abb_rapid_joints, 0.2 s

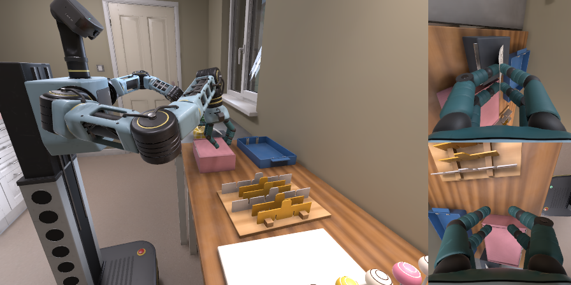R joints 80 43 -64 103 76 -104 -121, 510 -178 171, 21 -2 -98, -98 6 -21, 28, tips 19 -22 131, 19 22 131, -19 22 131, -19 -22 131. L joints 110 60 -114 124 -131 59 75, 553 201 142, 72 -5 -69, 69 -5 72, 0, tips 19 6 130, 19 -6 129, -19 -5 130, -19 7 130. Torso joints 662. Base. Camera 290 -813 420, 27 90 -35, 96 -28 1
T_ROB_R: MoveAbsJ [80.2,42.6,-64.2,103.2,75.9,-104.4,-121.1], vmax, fine, tool0;
T_ROB_R: g_MoveTo 27.7;
T_ROB_R: Set_thumb [18.7,-22.0,130.7];
T_ROB_R: Set_index [18.6,21.8,131.1];
T_ROB_R: Set_middle [-18.6,22.1,131.3];
T_ROB_R: Set_ring [-18.6,-22.2,130.7];
T_ROB_L: MoveAbsJ [109.5,60.1,-114.2,123.9,-131.3,58.8,74.7], vmax, fine, tool0;
T_ROB_L: g_MoveTo 0.0;
T_ROB_L: Set_thumb [19.1,5.7,130.1];
T_ROB_L: Set_index [18.6,-5.7,128.7];
T_ROB_L: Set_middle [-18.6,-4.6,129.6];
T_ROB_L: Set_ring [-18.6,6.7,129.9];
Set_torso [661.5];
Set_base [0.0,0.0,0.0];

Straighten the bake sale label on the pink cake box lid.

T_ROB_R: MoveAbsJ [80.1,42.7,-64.2,103.2,75.9,-104.3,-121.1], vmax, fine, tool0;
T_ROB_R: g_MoveTo 27.9;
T_ROB_R: Set_index [18.6,21.4,131.6];
T_ROB_R: Set_middle [-18.6,22.3,131.4];
T_ROB_R: Set_ring [-18.6,-23.0,130.8];
T_ROB_L: MoveAbsJ [113.1,57.9,-112.4,124.8,-131.6,61.2,77.1], vmax, fine, tool0;
T_ROB_L: g_MoveTo 0.5;
T_ROB_L: Set_thumb [19.0,-5.6,124.6];
T_ROB_L: Set_index [18.6,6.2,122.6];
T_ROB_L: Set_middle [-18.6,10.4,121.7];
T_ROB_L: Set_ring [-18.6,-9.4,121.3];
